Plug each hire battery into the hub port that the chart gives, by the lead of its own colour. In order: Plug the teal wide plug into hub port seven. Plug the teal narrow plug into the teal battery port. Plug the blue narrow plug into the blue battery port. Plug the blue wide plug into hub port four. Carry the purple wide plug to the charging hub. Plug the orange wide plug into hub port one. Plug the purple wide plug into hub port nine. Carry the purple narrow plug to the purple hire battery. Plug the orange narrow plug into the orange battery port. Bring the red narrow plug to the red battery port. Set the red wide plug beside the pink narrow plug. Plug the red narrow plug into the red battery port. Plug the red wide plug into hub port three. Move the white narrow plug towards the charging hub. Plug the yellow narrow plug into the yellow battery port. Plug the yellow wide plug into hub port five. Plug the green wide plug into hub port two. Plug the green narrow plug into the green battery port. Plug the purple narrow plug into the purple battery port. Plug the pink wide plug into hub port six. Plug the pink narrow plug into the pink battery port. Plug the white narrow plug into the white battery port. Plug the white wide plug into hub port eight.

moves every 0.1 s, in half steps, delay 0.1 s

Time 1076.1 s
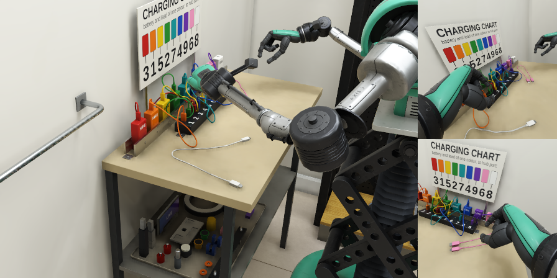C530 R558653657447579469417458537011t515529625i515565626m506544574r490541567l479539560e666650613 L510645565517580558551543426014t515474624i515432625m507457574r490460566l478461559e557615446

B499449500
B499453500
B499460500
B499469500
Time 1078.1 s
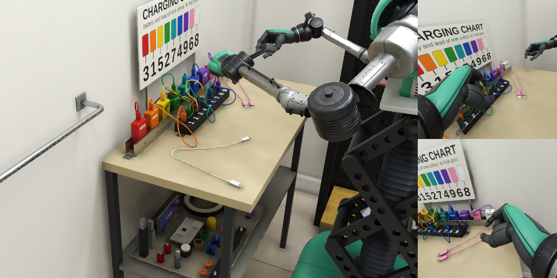C530 R555658677443560443420476555008t515530624i515564626m506544574r490541567l479539560e667652641 L522645591516580558551543426014t515474624i515432625m507457574r490460566l478461559e570615474

R452520484461506500500e462500499
R452520484461506502500e470496506
R452520484461506502500e469496505
R453522483461506502500e470496506
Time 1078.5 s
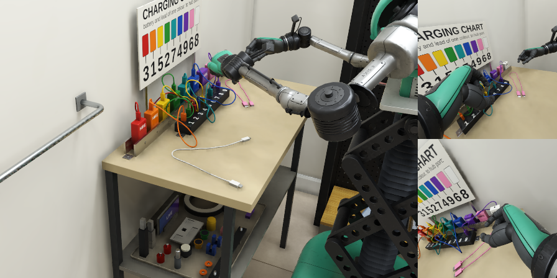C530 R544662674440541431422492562008t515530624i515564626m506544574r490541567l479539560e659652640 L522645591516580558551543426014t515474624i515432625m507457574r490460566l478461559e570615474

R453522481461506502500e470496506
R453522481465506500500e470494506
R452520480470504500500e467492505
R455520476478504501500e470492506
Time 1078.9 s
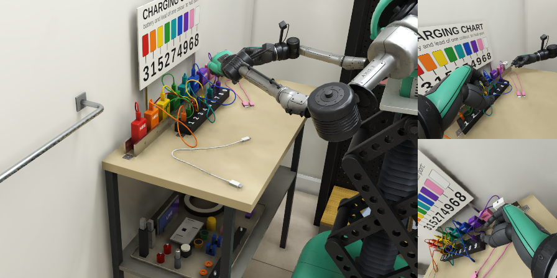C530 R534666669437521425425509565008t515530624i515564626m506544574r490541566l479539560e652650642 L522645591516580558551543426014t515474624i515432625m507457574r490460566l478461559e570615474

R455518472487502501500e475492507
R457516471e475490509
R460514474e475490509
R470512480e484492507
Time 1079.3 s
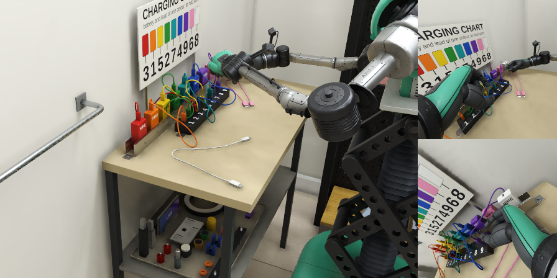C530 R524670664437514424425514565008t515530624i515564626m506544574r490541567l479539560e646649643 L522645591516580558551543426014t515474624i515432625m507457574r490460566l478461559e570615474

R481508486e489494505
R491504493
hold
hold
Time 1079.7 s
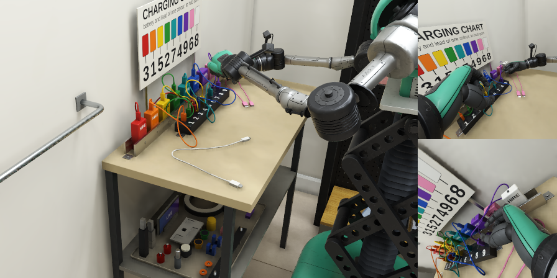C530 R521671661437514424425514565008t515530624i515564626m506544574r490541567l479539560e643647644 L522645591516580558551543426014t515474624i515432625m507457574r490460566l478461559e570615474

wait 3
R495498493
R488498488499498498500
R481500482499496498500
R480500478500496500500e483492505
